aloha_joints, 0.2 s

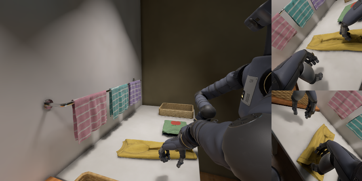R joints 52 35 -97 132 10 -80 77, 349 -32 46, 2 1 -100, 91 42 3, 36, tips 15 22 124, 21 72 125, 4 72 125, -12 73 122, -27 75 109. L joints 78 63 -116 137 16 -53 77, 395 166 82, 6 -3 -100, -91 42 -7, 37, tips 15 -21 124, 21 -73 125, 4 -73 125, -12 -73 122, -28 -75 109. Torso joints 706. Base. Camera 313 712 492, 41 -89 -18, -91 -41 -3
[1.370, 1.095, -2.025, 2.386, 0.275, -0.928, 1.346, 0.38, 0.015, -0.021, 0.124, 0.021, -0.073, 0.125, 0.004, -0.073, 0.125, -0.012, -0.073, 0.122, -0.028, -0.075, 0.109, 0.900, 0.619, -1.693, 2.307, 0.171, -1.399, 1.348, 0.37, 0.015, 0.022, 0.124, 0.021, 0.072, 0.125, 0.004, 0.072, 0.125, -0.012, 0.073, 0.122, -0.027, 0.075, 0.109, 0.706, 0.000, 0.000, 0.000]

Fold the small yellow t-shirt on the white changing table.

[1.341, 1.057, -2.032, 2.407, 0.226, -0.982, 1.395, 0.39, 0.015, -0.020, 0.124, 0.021, -0.072, 0.125, 0.004, -0.073, 0.125, -0.012, -0.073, 0.122, -0.028, -0.076, 0.109, 0.912, 0.658, -1.705, 2.333, 0.159, -1.349, 1.314, 0.38, 0.015, 0.022, 0.124, 0.021, 0.073, 0.125, 0.004, 0.073, 0.125, -0.012, 0.073, 0.122, -0.027, 0.075, 0.109, 0.706, 0.000, 0.000, 0.000]
